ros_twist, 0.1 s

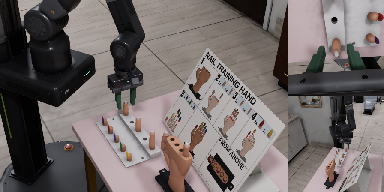R 398 -43 69, 0 0 -100, -57 -82 0, 41. Camera 1022 -1111 1018, -37 71 -60, 89 46 0

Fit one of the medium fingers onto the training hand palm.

twist: {linear: {x: 0.000, y: 0.001, z: -0.033}, angular: {x: 0.00, y: 0.00, z: 0.00}}
gripper: {position: 0.041}
